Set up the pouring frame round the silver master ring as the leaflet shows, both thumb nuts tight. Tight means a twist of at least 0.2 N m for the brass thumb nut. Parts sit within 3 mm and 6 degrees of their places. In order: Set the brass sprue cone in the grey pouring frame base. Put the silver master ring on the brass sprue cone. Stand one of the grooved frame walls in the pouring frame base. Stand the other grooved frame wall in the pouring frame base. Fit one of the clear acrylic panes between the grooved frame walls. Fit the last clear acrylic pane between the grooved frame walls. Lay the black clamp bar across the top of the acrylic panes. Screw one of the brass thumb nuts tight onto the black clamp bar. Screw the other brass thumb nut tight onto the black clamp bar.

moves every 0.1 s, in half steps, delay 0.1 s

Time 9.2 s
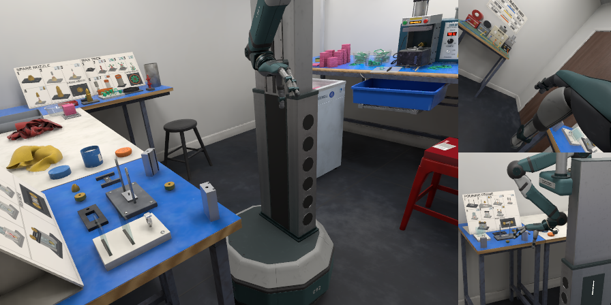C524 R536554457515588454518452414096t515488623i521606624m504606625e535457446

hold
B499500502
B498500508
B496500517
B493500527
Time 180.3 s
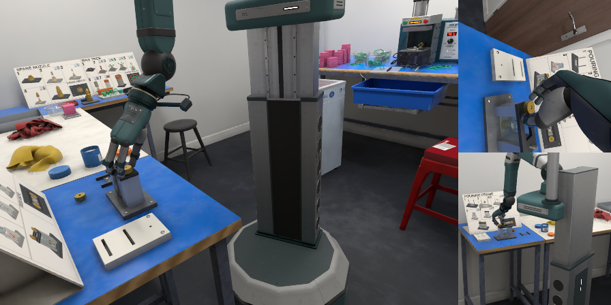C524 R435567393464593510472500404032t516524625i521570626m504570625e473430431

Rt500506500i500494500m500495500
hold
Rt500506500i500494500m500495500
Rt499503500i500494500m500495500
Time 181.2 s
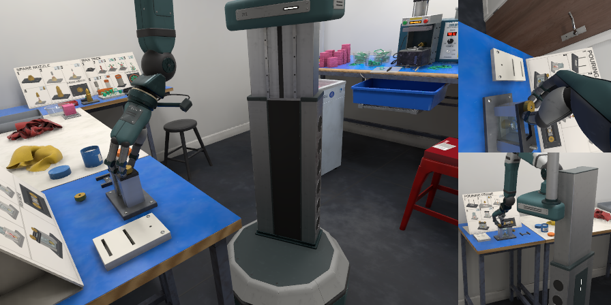C524 R435567393464593510472500404020t515529624i521564626m504562626e473431431

Rm501492496
R500500500497506495500
R498498500491518488500t504530488i498478491m500491496
R498498500488526482500t505533486i498476491m500490496
R496498501487530478500t506536484i498474489m500489495
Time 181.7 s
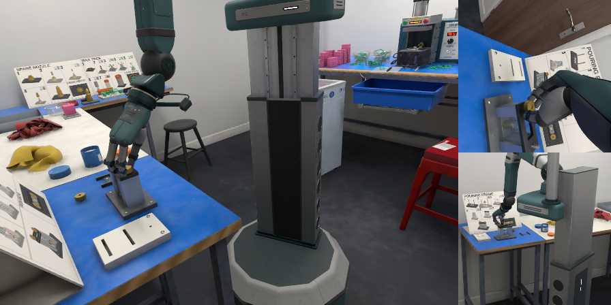C524 R435567393468594510466498406017t514530624i521563626m504562625e472430432

R494498501489530478500t506530488i499478492m501491496
R496498501489530480500i496480492
R496498501488530482500t509531487i492482492m501491496
R494498501486530483500t510534484i496478490m501489495
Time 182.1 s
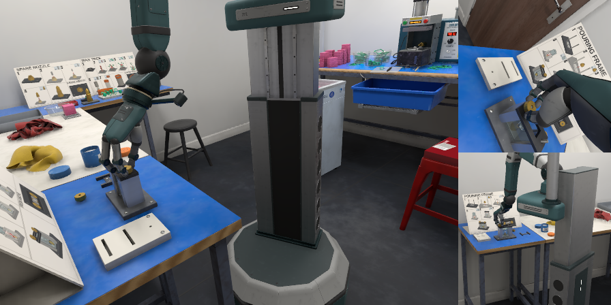C524 R435567393485599507447497415016t512531624i524561626m504562625e472430433

R495498503486530483500t510536483i497476489
R495498503484530485500t509535484
R495500503484530485500t509535484
R493498508482530485500
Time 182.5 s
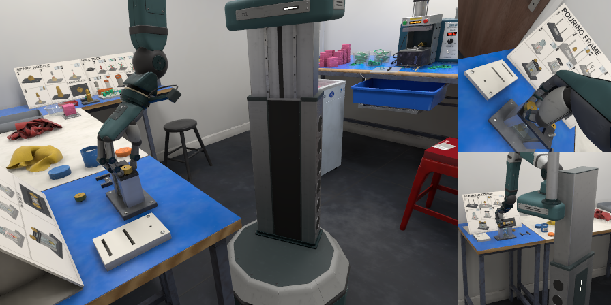C524 R435567393499600497428497431017t516530624i516563626m503561624e470430434

R493500508482530485500
R495500507481530488500
R498500509479530488500t503536483m501490496
R498500509479530488500
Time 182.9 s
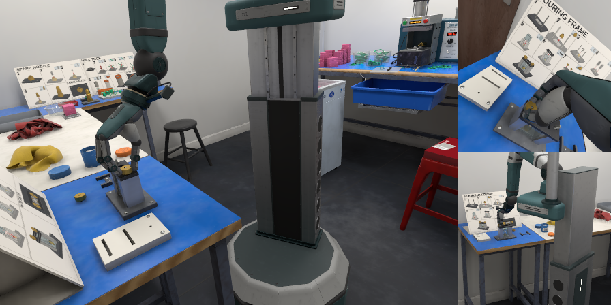C524 R435567393506598483415497448017t517530624i517563626m503561624e469431435

R498500509484524491500
hold
R497500507498504498500
hold
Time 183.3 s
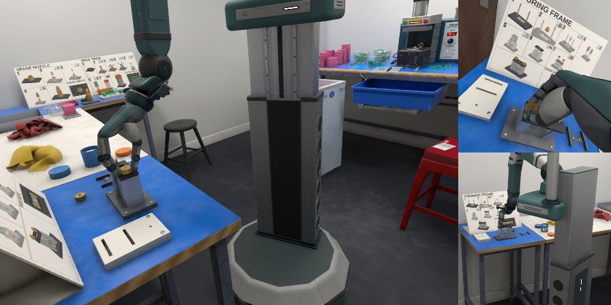C524 R435567393509596473409497459017t514530624i517563626m503562624e469432435

hold
R500500502500500500500
hold
hold
R498500502
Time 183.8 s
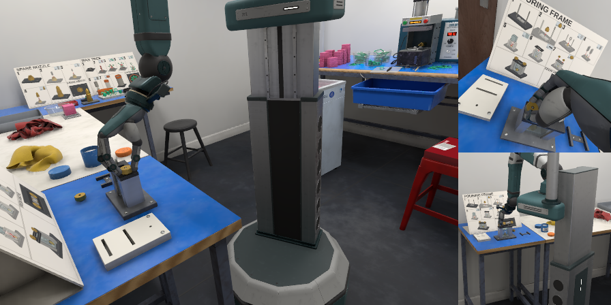C524 R435567393509596473409497459017t513531624i517563626m503562624e469432435

R500500500500500500500
hold
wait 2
Rt504526490i503479492m501492497
Rt501508498i501494498m500497499
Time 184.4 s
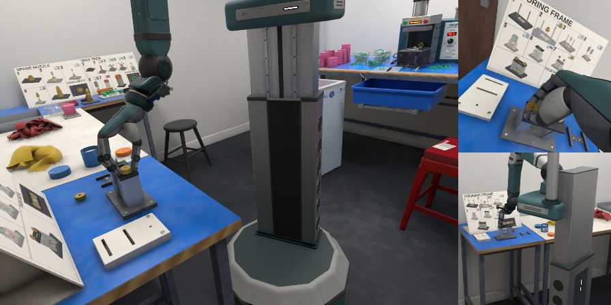C524 R435567393509596474409497459017t513531624i517563626m503563624e469432435

Rt500499500i499501500m500501500
Rt500497500i497504500m500503500
Rt500494500i499505500m500505500
Rt502493499i501507499m501508500
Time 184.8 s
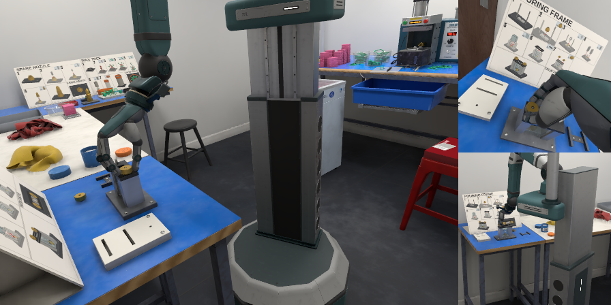C524 R435567393509596473409497459023t513527624i517566626m503565624e469432435

Rt502495500i503505500m501506501
Rt502499500i503502500m501502501
Ri503499500
R499500504502498502500m500499500
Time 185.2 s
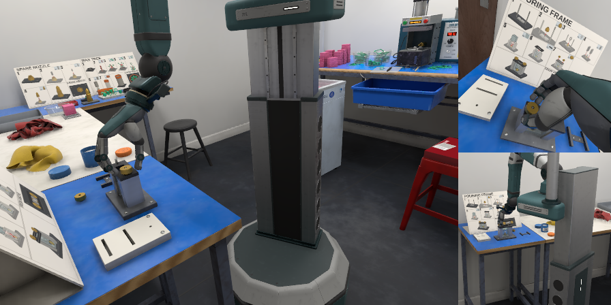C524 R435566393509596473409497459033t515523624i520571626m504571625e469432435

R497500505507494503500
R498500500516480509500m500499500
R499498496524464515500
R503498493532448524500
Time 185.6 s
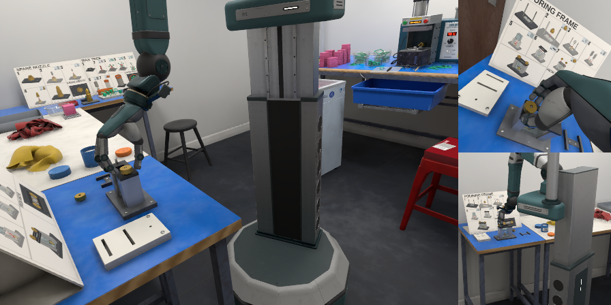C524 R435567394507598482413497450032t515523624i521570625m504570625e469431435

R505498493537436531500
R509500494537430539500
R509500494532430542500
R510502498524440542500
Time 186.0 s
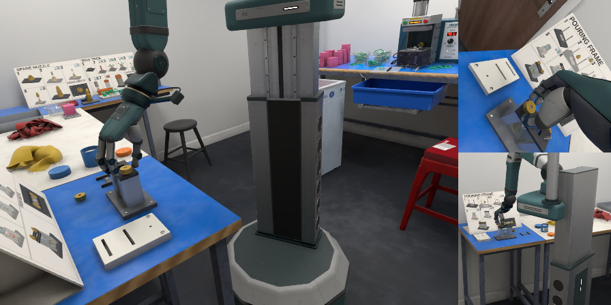C524 R435567394481598507450497413032t515523624i521570625m504570625e472430433

R510502498518452537500
R506502499509472523500
hold
hold
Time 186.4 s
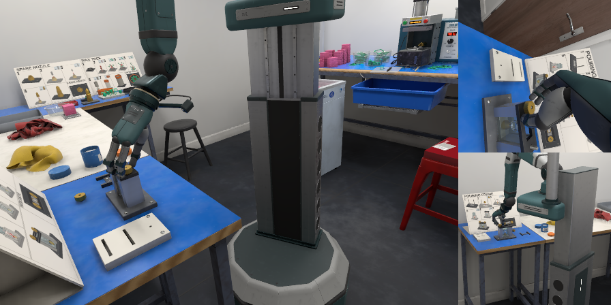C524 R435567393462592508472497404032t515523624i521570625m504570625e473431431

Ri500499500m500499500
Rt500504500i500495500m500495500
hold
Rt500504500i500495500m500495500
Rt500504500i500495500m500495500
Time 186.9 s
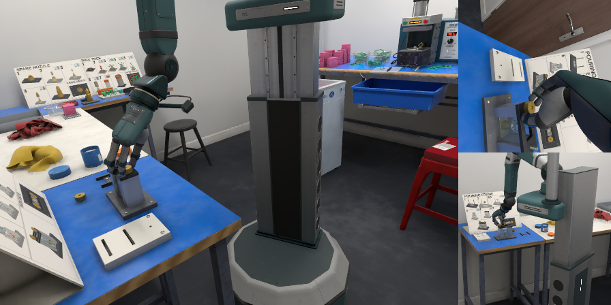C524 R435567393463592508472497404026t515526624i521566625m504566625e473431431

Rt500504500i500495500m500495500
Rt499500500i500499500m500499500
Rt501514496i499491497m500496498
Rt503527490i499482493m501492496
Rt504535485i499477490m501489495
hold
R498500500499508494500i498476490m500488495
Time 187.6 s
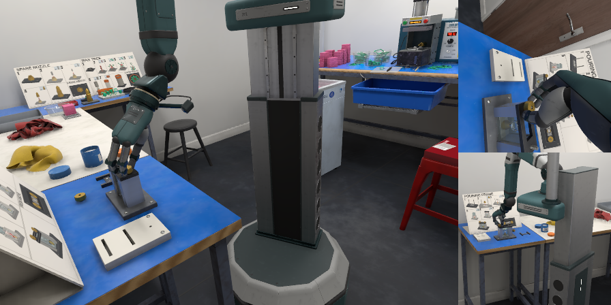C524 R435567393463592508471497404017t517530624i522562625m504562625e473431431

R496498501494518483500
R494498501491526477500
R492498502489530478500
R491498504489530478500
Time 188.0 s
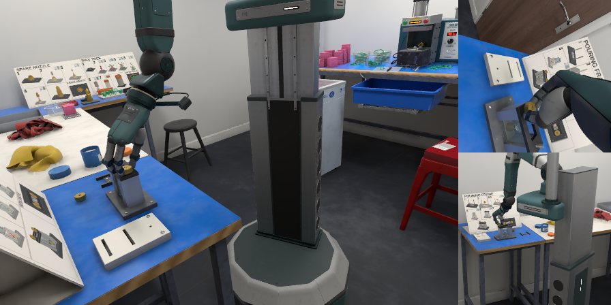C524 R436567393475596509459497409018t514530624i515563625m503561625e472430432

R491498504487532478500
R491498506487532480500
R492498508486532483500
R492500508486532483500
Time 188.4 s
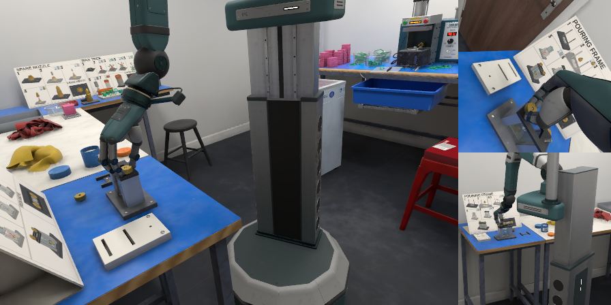C524 R436567393490599504440497420018t511529624i517562625m503561625e472430433

R492500510484532483500
R492500510484532485500
R492500512484532485500t510534485
R492500512482532485500
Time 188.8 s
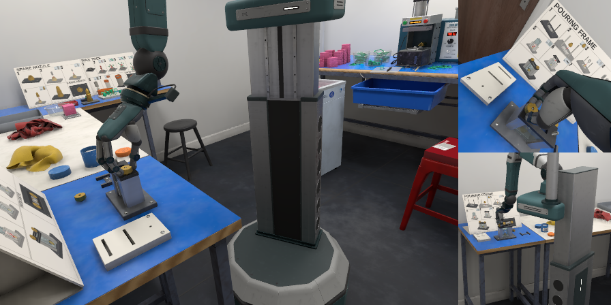C524 R435567393501600493424496435017t509529623i517561625m503562625e471430434

R494500511481532486500
R496500511481532486500t512534485
R498502511479530488500
R498502509484524491500
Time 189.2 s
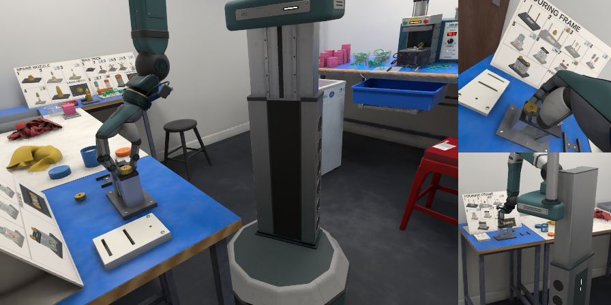C524 R435566393508597477411496455016t508530623i517562625m503561625e469431435

hold
Rt515534486
hold
Rt516533487m501490496
Rt508516495i502489496m500495498
Rt499500500i500501500m500501500
Rt500498500i499502500m500502500
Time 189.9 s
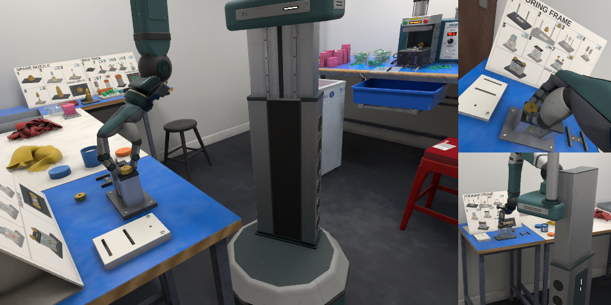C524 R435566393508596473409497459017t507530623i518562625m503561625e469432435

Rt500496500i499504500m500504500
Rt503493500i500506499m500508500
R500500502t506494501i502506500m501509501
Rt506497501i503503500m501508501
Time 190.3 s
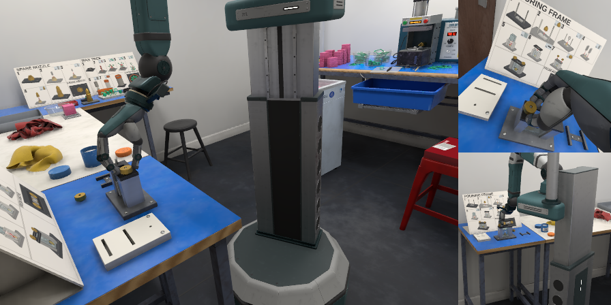C524 R435567394509596473408497460029t509524623i517569625m503567625e468432435

Rm501506500
Rt503501500i502499500m501504500
R500500498502496502500t502501500m500501500
R499500496511486506500m500497500
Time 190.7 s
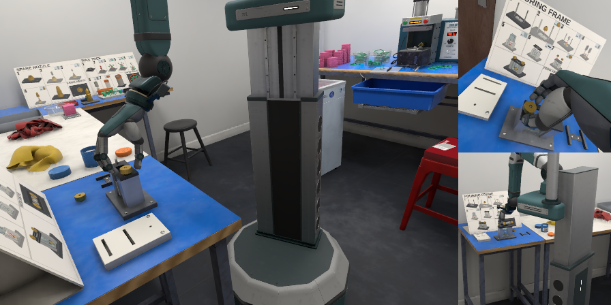C524 R435567394509596473408497460034t514523624i521570625m505574625e468432435

R501498496521472512500
R503498493529456520500
R505498493537440527500
R507498492538432535500
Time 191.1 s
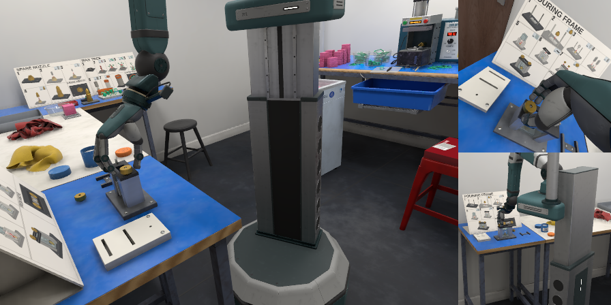C524 R435567394504599487418496443032t515523624i521570625m504571625e469430435

R509500494534430542500
R509502496528434543500
R510502498521444540500
R508502498515462530500
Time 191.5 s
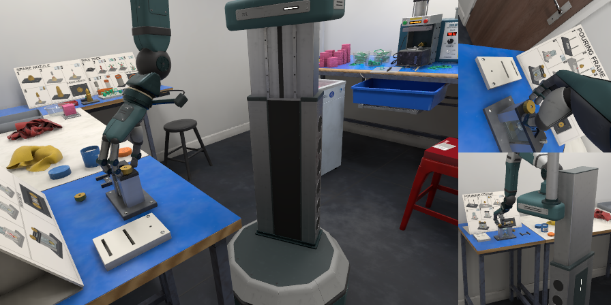C524 R435567394477597508455497411032t515523624i521570625m504571625e472430432

hold
R500500500501496504500
hold
hold
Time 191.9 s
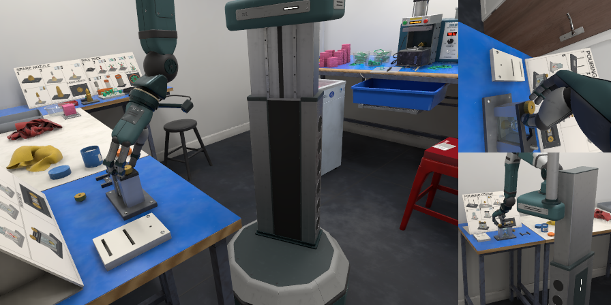C524 R435567393463592509472497404032t515523624i521570625m504571625e473431431

Ri500499500
Rt500504500i500495500m500496500
hold
Ri500495500m500496500
Rt500503500i500495500m500496500
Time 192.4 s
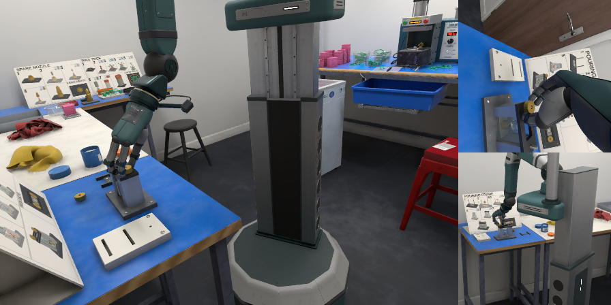C524 R435567393463592508471497404024t515527624i521565626m504566625e473431431

Rt500503500i500499500m500496500
Rt500499500m500496500
Rt500498500m500496500
Rm500496500
Rt501509498i500493498m500498499
Rt502520495i500487496m500496498
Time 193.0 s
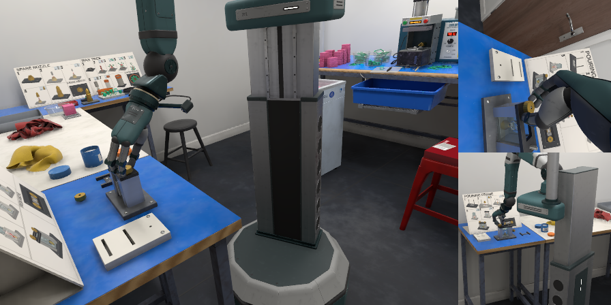C524 R435567393463592508471497404021t515527624i521564625m504562625e473431431

Rt501517496i500489497
Rt502519495i499487496m500494498
R500500500499506494500t502521493i499484495m500493497
R498500500494518483500t503523492i499483494
R496498501491528477500t503525491i499482493m500491496
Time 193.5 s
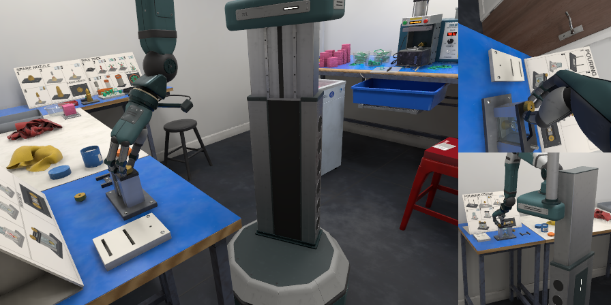C524 R435567393468594509466497406018t514529624i522563625m504561625e472431432

R496498501489530476500t504526490i498481493
R496498501489530478500t505529489i498479492m501490496
R496498501489530480500t507527490i499480493m501491497
R495498503488530482500t509529488i499480492m501490496
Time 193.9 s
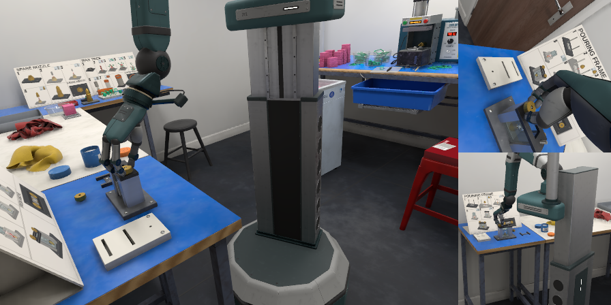C524 R435567393483598507448497414017t511530624i521562625m504561624e472430433

R495498505486530483500t510533486i498479491
R497500505486530483500t511535485i497478490m500489495
R497500505486530483500t513534485
R495500505484530485500
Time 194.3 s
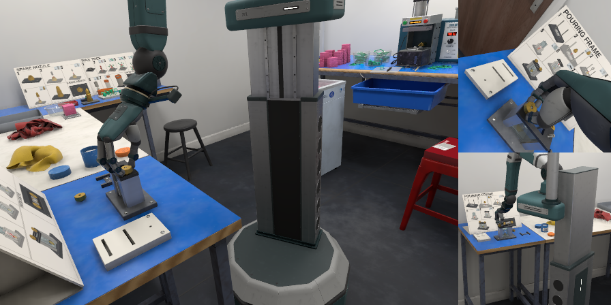C524 R435567393498600498429497429016t510530624i520561625m503561625e471430434

R493500508482530485500
R494500510482530485500
R494500510481530486500
R496502509479532488500
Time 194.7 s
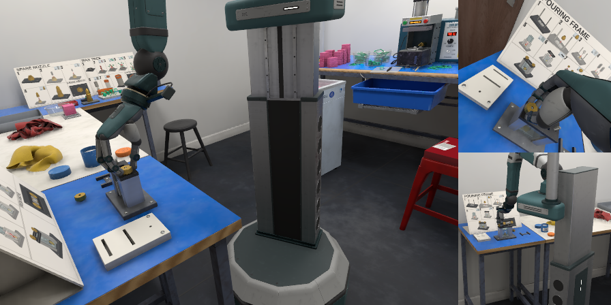C524 R435566393505599487418497444017t510530624i520561625m503562625e470430434

R496502511479532488500t514534485
R496502511484524491500
R496502509
Rt516534484
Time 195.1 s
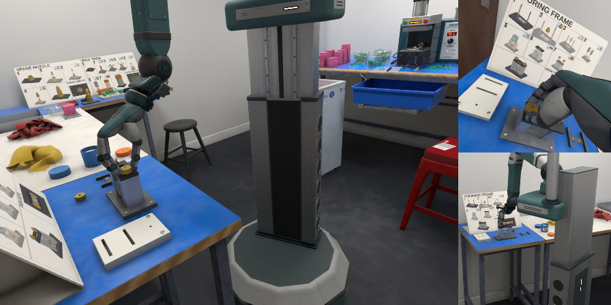C524 R435566393508596473409497459017t509530623i520561625m503562625e469431435

hold
R500500500500500500500
hold
hold
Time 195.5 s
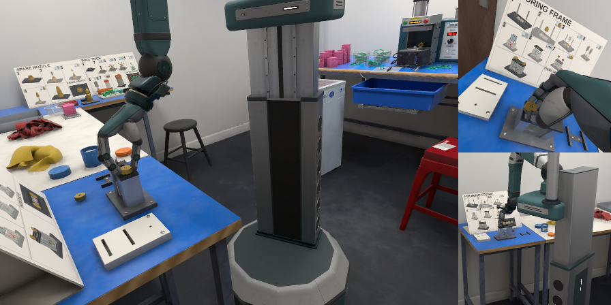C524 R435566394509596474409497459016t512531623i519563625m503561624e469432435

hold
hold
R500500500502498502500t508520494i501486495m501494498
R498500502505494503500t501502500i500499500m500499500
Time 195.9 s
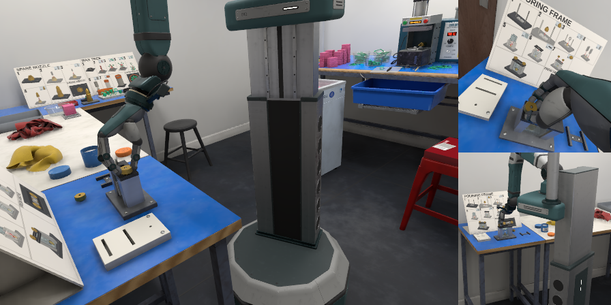C524 R435566394509596474409497459017t512531623i519563625m503561624e469432435

R500500500514482507500t500498500i499502500m500502500
R500500498523468513500t500496500i499504500m500504500
R501500496531450522500t501493500i500506500m500507500
R505498493537436531500t502494500i501506499m501508500
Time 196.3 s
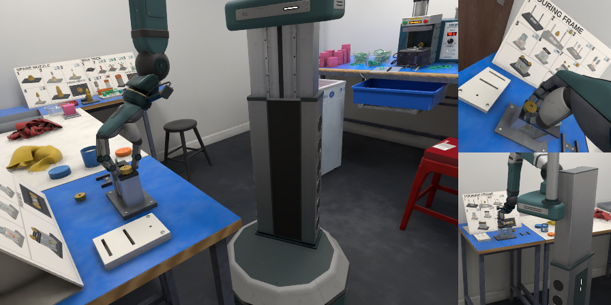C524 R435567394505599487417497444024t511527624i519567626m503564625e469431435

R507498492537430539500t503497500i501503499m501505500
R509500494532430542500i501500500
R510502498525438542500t502501501
R510502498518450537500
